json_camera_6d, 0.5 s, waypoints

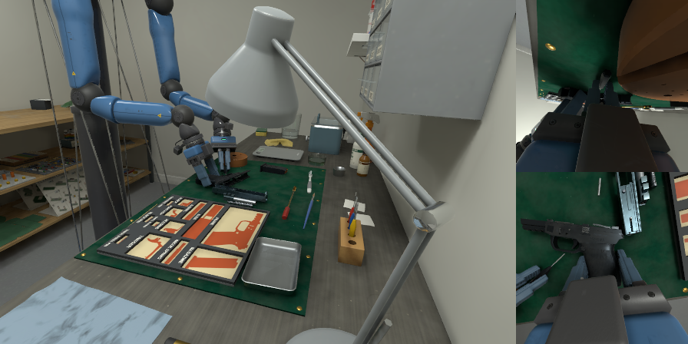R -158 24 947, 38 91 17, -32 31 -90, 56. L -125 -16 1064, 11 94 -32, 97 -3 23, 12. Base. Camera 374, 5 -94 -34
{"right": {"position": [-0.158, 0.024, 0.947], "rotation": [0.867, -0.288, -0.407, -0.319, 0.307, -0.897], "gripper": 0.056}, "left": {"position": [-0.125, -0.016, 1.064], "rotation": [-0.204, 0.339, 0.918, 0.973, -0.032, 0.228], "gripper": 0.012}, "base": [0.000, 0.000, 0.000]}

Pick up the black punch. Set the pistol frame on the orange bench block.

{"right": {"position": [-0.158, 0.024, 0.947], "rotation": [0.867, -0.288, -0.407, -0.319, 0.307, -0.897], "gripper": 0.046}, "left": {"position": [-0.125, -0.029, 1.063], "rotation": [-0.204, 0.338, 0.919, 0.973, -0.033, 0.229], "gripper": 0.000}, "base": [0.000, 0.000, 0.000]}
